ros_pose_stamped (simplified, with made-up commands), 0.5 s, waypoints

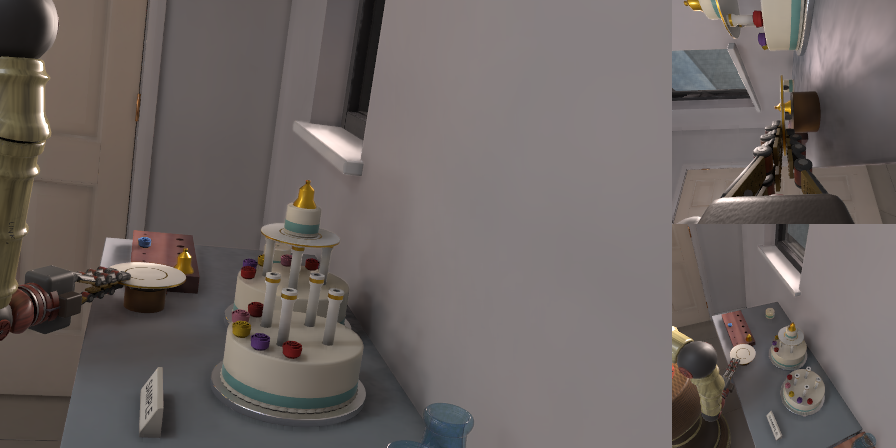R 371 -147 56, 86 50 -1, 0 -2 -100, 4. Base. Camera -105 -1398 509, 58 78 -22, 81 -56 15
pose: {position: {x: 0.3710, y: -0.1467, z: 0.0560}, orientation: {x: -0.619, y: 0.351, z: -0.353, w: 0.608}}
gripper: {position: 0.0039}
base: {forward: 0.0000, left: 0.0000, turn_left: 0.000}

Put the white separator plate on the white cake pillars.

pose: {position: {x: 0.3949, y: -0.2543, z: 0.1412}, orientation: {x: -0.496, y: 0.506, z: -0.510, w: 0.488}}
gripper: {position: 0.0000}
base: {forward: 0.0000, left: -0.0001, turn_left: 0.000}
